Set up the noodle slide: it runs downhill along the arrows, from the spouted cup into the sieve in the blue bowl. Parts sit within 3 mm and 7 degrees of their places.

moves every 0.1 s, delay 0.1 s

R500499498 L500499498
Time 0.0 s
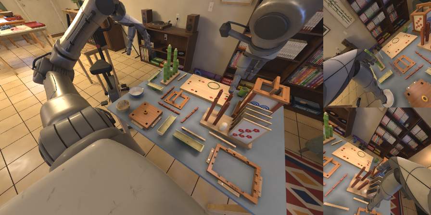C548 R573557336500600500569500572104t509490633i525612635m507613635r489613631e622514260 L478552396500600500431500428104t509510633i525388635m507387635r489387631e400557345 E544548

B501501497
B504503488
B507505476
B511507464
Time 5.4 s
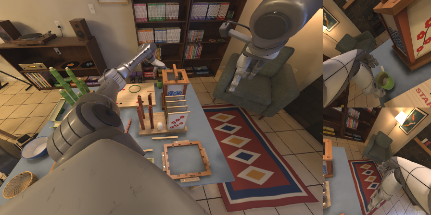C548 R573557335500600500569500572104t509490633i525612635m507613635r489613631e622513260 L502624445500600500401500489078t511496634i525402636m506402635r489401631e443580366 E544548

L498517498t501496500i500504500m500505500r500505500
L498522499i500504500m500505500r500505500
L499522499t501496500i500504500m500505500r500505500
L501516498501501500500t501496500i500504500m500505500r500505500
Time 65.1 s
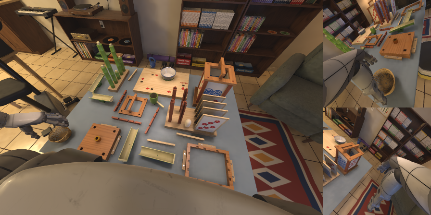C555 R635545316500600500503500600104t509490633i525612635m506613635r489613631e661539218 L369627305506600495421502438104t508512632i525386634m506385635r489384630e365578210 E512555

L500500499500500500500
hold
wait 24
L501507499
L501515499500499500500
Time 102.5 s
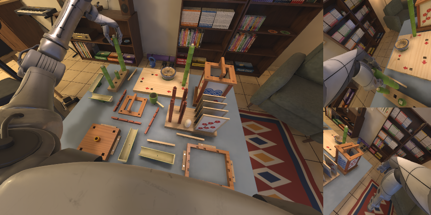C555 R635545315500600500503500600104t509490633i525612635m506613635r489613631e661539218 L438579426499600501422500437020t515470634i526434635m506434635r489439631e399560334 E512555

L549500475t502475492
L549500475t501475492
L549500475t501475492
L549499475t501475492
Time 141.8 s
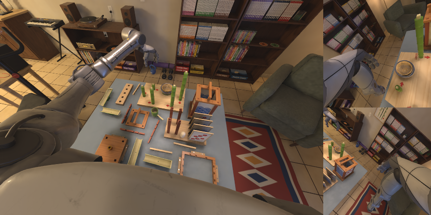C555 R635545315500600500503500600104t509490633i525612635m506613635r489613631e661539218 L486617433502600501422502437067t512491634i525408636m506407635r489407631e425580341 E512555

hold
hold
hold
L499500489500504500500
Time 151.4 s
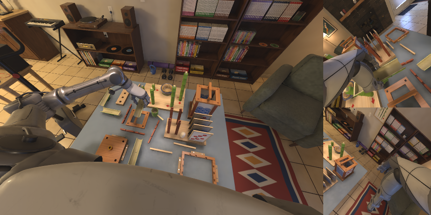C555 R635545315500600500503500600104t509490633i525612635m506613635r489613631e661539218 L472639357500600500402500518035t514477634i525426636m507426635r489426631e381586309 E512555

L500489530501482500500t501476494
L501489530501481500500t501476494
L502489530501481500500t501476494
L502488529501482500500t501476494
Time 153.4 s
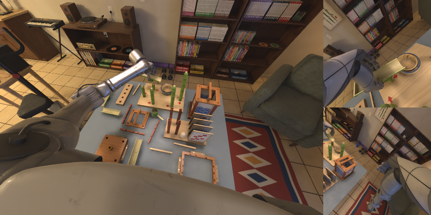C555 R635545315500600500503500600104t509490633i525612635m506613635r489613631e661539217 L484640424501600499464499407035t514477634i525426636m507426635r489426631e423598331 E512555

L505529513502491501500t501476494
L501523504t501476494
L499512500t501476494
L498504498t501476494
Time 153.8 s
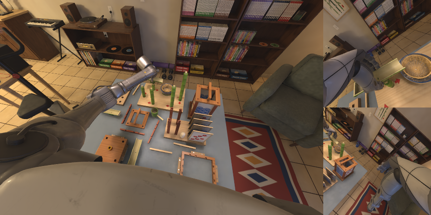C555 R635545315500600500503500600104t509490633i525612635m506613635r489613631e660540217 L486654433500600500481500402035t514477634i525426636m507426635r489426631e434601332 E512555

Lt501476494
L499499499500499500500t501476494
Lt501476494
Lt501476494
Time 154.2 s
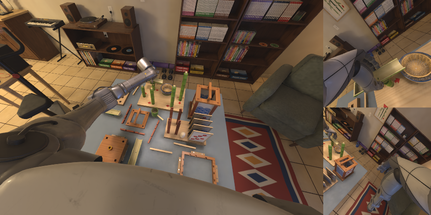C555 R635545315500600500503500600104t509490633i525612635m506613635r489613631e661540218 L487655433500600500481500402035t514477634i525426636m507426635r489426631e435601332 E512555

Lt501476494
Lt500476494
Lt500476494
L498499499t500476494
Lt500476494r500505498
Lt500476494
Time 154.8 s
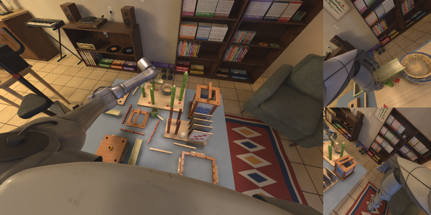C555 R635545315500600500503500600104t509490633i525612635m506613635r489613631e661540217 L486655433500600500482500402034t514477634i525426636m507426635r489426631e435601332 E512555

Lt500476494r500504499
Lt500476494i498514496m500505499r500503499
L499499498501501500500t500476494
L500501498t500476494
L500504499501501500500t500476494
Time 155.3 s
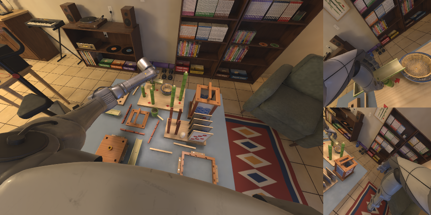C555 R635545315500600500503500600104t509490633i525612635m506613635r489613631e661540217 L487655433500600501481501402035t514477634i525426636m507426635r489426631e435602332 E512555

L500505499501501500500t500476494
L499505499t500476494
L499504498t500476494
L499504498t500476494
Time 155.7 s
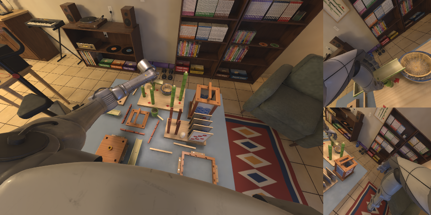C555 R635545315500600500503500600104t509490633i525612635m506613635r489613631e661540217 L487657433500600502480502402035t514477634i525426636m507426635r489426631e435602331 E512555

L499505499t500476494
L499505499t500476494
L499504499t500476494
L499503499t500476494
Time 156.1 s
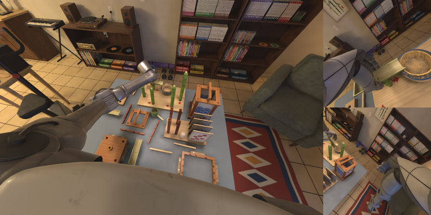C555 R635545315500600500503500600104t509490633i525612635m506613635r489613631e661540217 L487659433500600502480502402034t514477634i525426636m507426635r489426631e436603331 E512555

Lt500476494
L499500499t500476494r500503499
Lt500476494
Lt500476494
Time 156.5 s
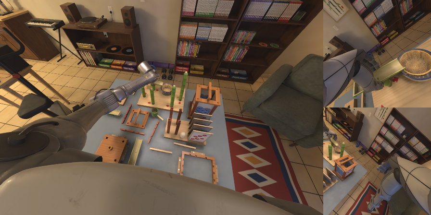C555 R635545315500600500503500600104t509490633i525612635m506613635r489613631e661540218 L487660433500600502480502402034t514477634i525426635m507426635r489426631e437603331 E512555

Lt500488498i499507499m500503499r500501500
Lt500501500i500500501m500501500r500500501
Li500499500m500499500r500499500
hold
Lt500500499i500499499m500498500r500499499
L499498499t500501500i500499500r500498500
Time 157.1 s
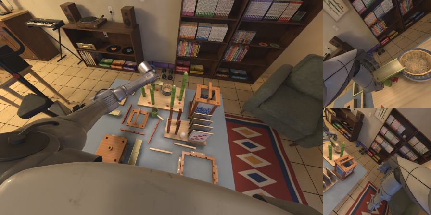C555 R635545315500600500503500600104t509490633i525612635m506613635r489613631e661539217 L487661433500600502480502402038t514479634i525425636m507425635r489425631e437603331 E512555

L499495499t499505500i500495500m500495500r500495500
L498490499t499507500i500491500m500491500r500491501
L496483497t499509500i500488500m500488500r500488500
L493475494t498509500i500488500m500488500r500488500
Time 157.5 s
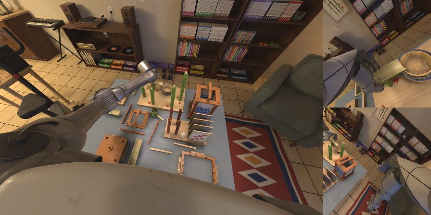C555 R635545315500600500503500600104t509490633i525612635m506613635r489613631e661540217 L487658433500600502480502402050t513484634i525418636m507418635r489418631e436603331 E512555

L484472487m500491500r500491500e474494498
L470474478500501500500t500503500
L460480471i500498500
L457487468499502500500
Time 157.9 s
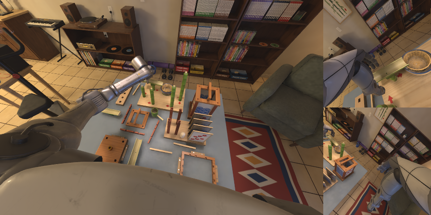C555 R634545315499600500503500600104t509490633i525612635m506613635r489613631e661540217 L478647426500600503479503402068t512491634i525408636m507407635r489407631e423602328 E512555

L456496467
L456506467
L456511467499501500500
L456513467t500499500
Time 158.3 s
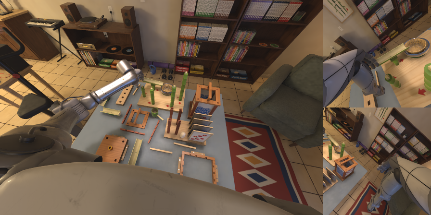C555 R635545315499600500503500600104t509490633i525612635m506613635r489613631e661540218 L460647412500600502478502403068t512491634i525407636m507407635r489407631e404604317 E512555

L456513467499501499500
L457513468499502499500
L457513468e466490468
L457513468499501500500
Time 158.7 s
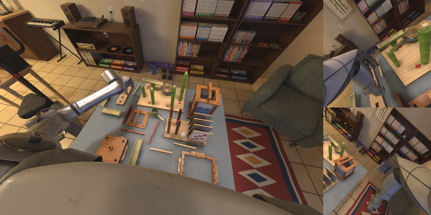C555 R635545315500600500503500600104t509490633i525612635m506613635r489613631e661540218 L441652398500600502475502403067t512491634i525407636m507407635r489407631e387604301 E512555

L458513467499501500500
L458512467499501500500
L457512467499501500500
L457513468499501500500
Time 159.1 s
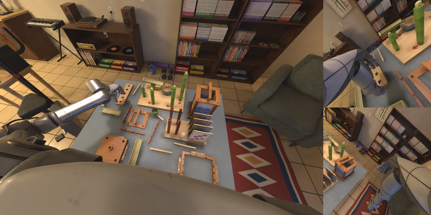C555 R635545315500600500503500600104t509490633i525612635m506613635r489613631e661539218 L423658384500600501474501403067t512491634i525407636m507407635r489407631e373598285 E512555

L459513469499501500500
L462515470499501500500
L471517477
L484519487
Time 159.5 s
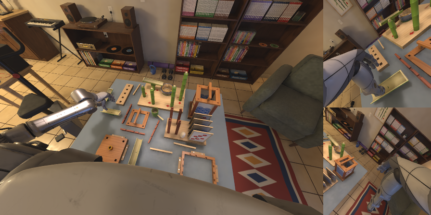C555 R635545315500600500503500600104t509490633i525612635m506613635r489613631e661539218 L406665371500600500472500404067t512491634i525407636m507407635r489407631e364590271 E512555

L494515495
L499507499
L500501500
hold
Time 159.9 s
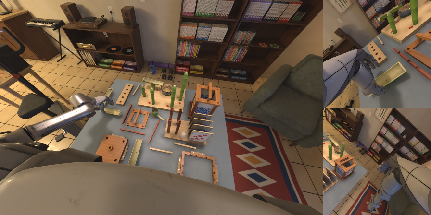C555 R635545315500600500503500600104t509490633i525612635m506613635r489613631e661539218 L404670369501600500472500404067t512491634i525407636m507407635r489407631e364592267 E512555

hold
hold
hold
L501499500
hold
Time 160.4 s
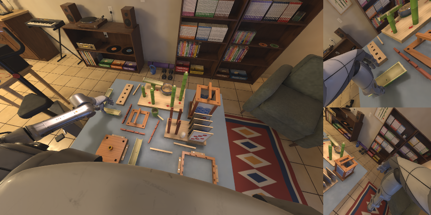C555 R635545315500600500503500600104t509490633i525612635m506613635r489613631e661539218 L404670369500600500472500404067t512491634i525407636m507407635r489407631e364592267 E512555

hold
hold
L500509499500501500500t501496500i500502500m500504500r500504500
L500518499501501501500t501495500i500504500m500505500r500505500
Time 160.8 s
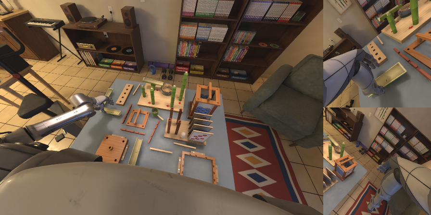C555 R635545315500600500503500600104t509490633i525612635m506613635r489613631e661539218 L404670369500600500472500404067t512491634i525407636m507407635r489407631e364592268 E512555

L500522499t501495500m500505500r500505500
L500522499500500500500t501496500i500504500m500505500r500505500
L500517499t501496500i500505500m500505500r500505500
L500510499t501496500m500505500r500505500
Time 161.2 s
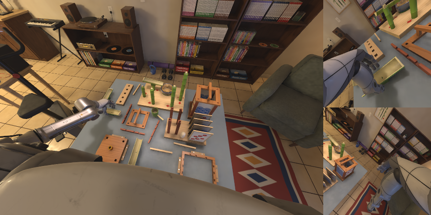C555 R635545315500600500503500600104t509490633i525612635m506613635r489613631e661539218 L404680369500600500472500404056t513485634i525412636m507414636r489414631e368598268 E512555

L500504499t501496500i500505500m500505500r500505500
Li500505500m500505500r500505500
Lt501496501i500506500m500505500r500505500
Li500506500m500506500r500505500
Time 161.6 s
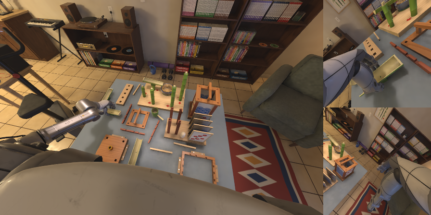C555 R635545315500600500503500600104t509490633i525612635m506613635r489613631e661539218 L404682369500600500471500404045t513481634i525418636m507420636r489420631e369600268 E512555

Lt501496500i500506500m500506500r500505500
Lt501495500i500506500m500506500r500505500
Lt500499500i500506500m500501500r499500500
Li500504500r500499500
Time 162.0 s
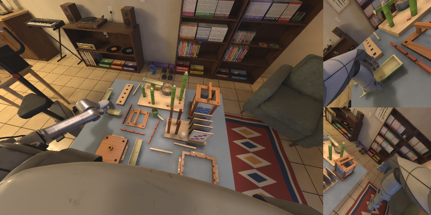C555 R635545315500600500503500600104t509490633i525612635m506613635r489613631e661539218 L404682369500600500472500404037t514479635i525425636m507426636r489425632e369600268 E512555

Lt501489498i500504499m500503499r500502499
Lt502479495i499509497m499507498
Lt503473493i499512496m499508497r500503499
Lt502475494i499513496
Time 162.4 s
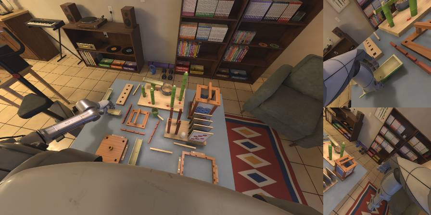C555 R635545315500600500503500600104t509490633i525612635m506613635r489613631e661539218 L404682369500600500472500404035t514477634i525426636m507426636r489424631e369600268 E512555

Lt502476494i499514496m500509497r500503499
Lt502476494
Lt502476494
Lt502476494
L500498499t502476494
L500491499t502476494
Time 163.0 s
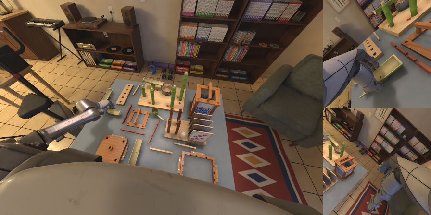C555 R635545315500600500503500600104t509490633i525612635m506613635r489613631e661539218 L404682369500600500472500404034t514477634i525427635m507426635r489424631e369600268 E512555

L500483499t502475494
L500476499t502475494
L501471500500501500500t502475494
L507467504500505500500t502476494
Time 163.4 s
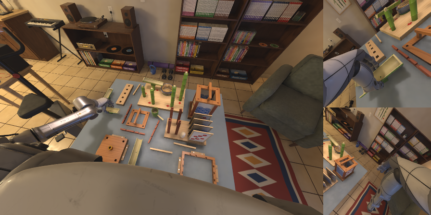C555 R635545315500600500503500600104t509490633i525612635m506613635r489613631e661539218 L404674369500600501471500404034t514477634i525427635m507426635r489424631e367596267 E512555

L514467508500510500500t502476494
L521473513500514500500t502476494
L526481516500517500500t502476494
L527484517500519499500t502476494
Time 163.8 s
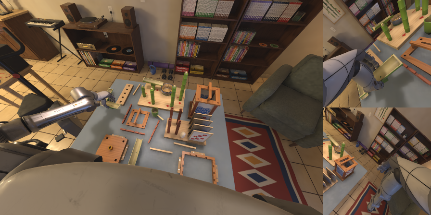C555 R635545315500600500503500600104t509490633i525612635m506613635r489613631e661539218 L411662374499600501456500410034t514477634i525427635m507426635r489424631e363585274 E512555

L527485517500519499500t502475494
L527485517500518500500t502475494m500508498
L527485517500518500500t502475494
L527485516499518500500t502476494
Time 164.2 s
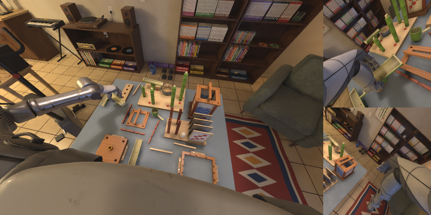C555 R635545315500600500503500600104t509490633i525612635m506613635r489613631e661539218 L421657381499600501435500424033t514476634i525427635m507426635r489424631e365578288 E512555

L527485516499518500500t502476493
L527485517500519499500t502476493
L527485517500519499500t502475493
L527485516500518500500t502475494
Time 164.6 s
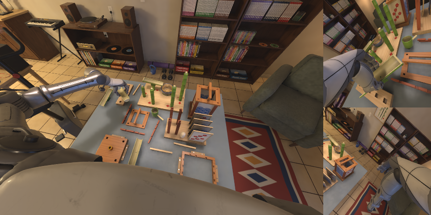C555 R635545315500600500503500600104t509490633i525612635m506613635r489613631e661539218 L433651388500600500417500445034t514477634i525427635m507426636r489424631e372576302 E512555

L527485516500518500500t501476494
L527485516500518500500t501476494
L528485517500518500500t501475494
L527485517500518500500t501475494
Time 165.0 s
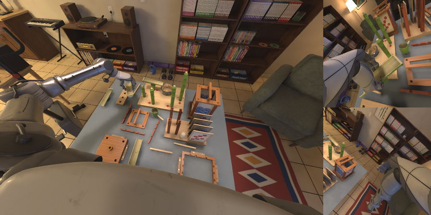C555 R635545315500600500503500600104t509490633i525612635m506613635r489613631e661539218 L445645396500600500405500470034t514477634i525427635m507426636r489424631e382578314 E512555

L527485516500519500500t501475494
L527485516500519500500t501475493
L526486516500518500500t501475493
L525490516501516500500t501475493
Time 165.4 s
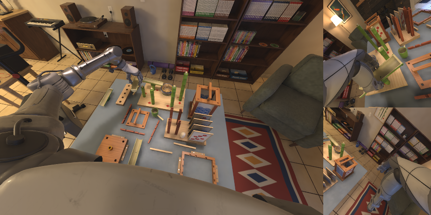C555 R635545315500600500503500600104t509490633i525612635m506613635r489613631e661540217 L458638405500600500400500502034t514477634i525427635m507426636r489424631e397578328 E512555

L523496514501515500500t501476493
L514506508500510500500t501476493
L504514502t501476494
L499511499t501476494
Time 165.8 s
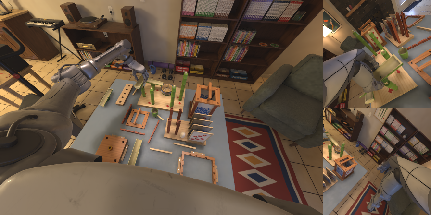C555 R635545315500600500503500600104t509490633i525612635m506613635r489613631e661540217 L466638410501600500402501520034t514477634i525427635m507426636r489424631e412577337 E512555

L498504498t501476494
Lt501476494
Lt501476494
Lt501475494
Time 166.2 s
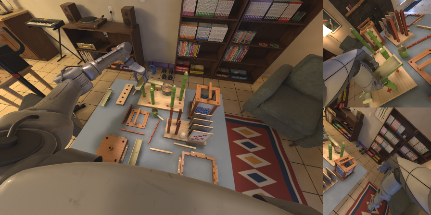C555 R635545315500600500503500600104t509490633i525612635m506613635r489613631e661540217 L466641410501600500402501520034t514477634i525427635m507426636r489424631e414578337 E512555

L499500499501500499500t501475494
L498502499t501475494
L497503499501501498500t501475494m499508497
L498503500501501498500t501475494
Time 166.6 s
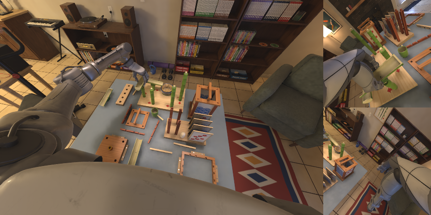C555 R635545315500600500503500600104t509490633i525612635m506613635r489613631e661540217 L466642410502600501402501520034t514477634i525427635m507426636r489424631e413579337 E512555

L499504499t501475494
L500504499t501475494
L500504499t501475494
L499504499t501475493
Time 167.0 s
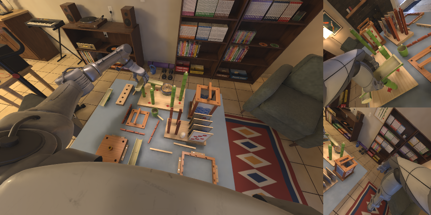C555 R635545315500600500503500600104t509490633i525612635m506613635r489613631e661540217 L466644410503600502402503521034t514477634i525427635m507427635r489424631e414580337 E512555

L499504498t501475493
L499504498t501475493
L499504499t501476493i498513496
L499503499t501476493
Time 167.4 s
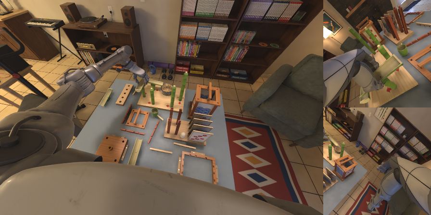C555 R635545315500600500503500600104t509490633i525612635m506613635r489613631e661540217 L466646410503600501402503521034t514477634i525427635m507426635r489424631e415581337 E512555

Lt501476494
Lt501475494
L499501499t501475494
Lt501475494
Lt501481496i499509498m500506498r500502500
L499500499t500494499i500503499m500502499r500501500
Lt500501500i500499500m500499500r500499500
hold
